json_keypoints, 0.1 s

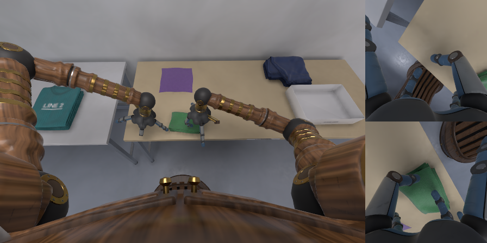R 515 -107 874, -1 1 -100, -15 99 1, 50, tips 0 -35 179, 145 0 159, 0 34 179, -145 0 158. L 500 229 890, 2 28 -96, 100 -8 -1, 40, tips 0 30 179, 145 0 158, 0 -30 179, -146 0 158. Base. Camera 102 -2 1704, 47 -1 -89, -3 -100 0
{"right": {"points": [515.9, -107.6, 994.3, 520.5, -141.3, 874.1, 509.7, -72.4, 874.6], "thumb": [0.0, -34.9, 179.2], "index": [144.5, -0.2, 159.0], "middle": [0.1, 34.5, 179.1], "ring": [-145.3, -0.2, 158.3]}, "left": {"points": [497.8, 195.2, 1005.2, 529.3, 227.0, 889.9, 469.9, 231.8, 890.4], "thumb": [0.0, 29.5, 178.6], "index": [145.3, -0.1, 157.8], "middle": [-0.3, -29.7, 179.2], "ring": [-146.0, 0.0, 157.6]}, "base": [0.0, 0.0, 0.000]}

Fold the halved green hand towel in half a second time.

{"right": {"points": [516.9, -109.4, 992.7, 519.3, -143.4, 872.4, 512.8, -73.9, 872.9], "thumb": [0.0, -35.0, 179.2], "index": [146.3, -0.2, 157.7], "middle": [0.1, 34.2, 179.1], "ring": [-146.1, -0.2, 157.8]}, "left": {"points": [497.8, 195.4, 1005.2, 529.4, 227.0, 889.9, 470.0, 231.8, 890.4], "thumb": [0.0, 29.6, 178.6], "index": [145.6, -0.1, 157.5], "middle": [-0.3, -29.5, 179.3], "ring": [-146.1, 0.1, 157.9]}, "base": [0.1, 0.0, 0.000]}
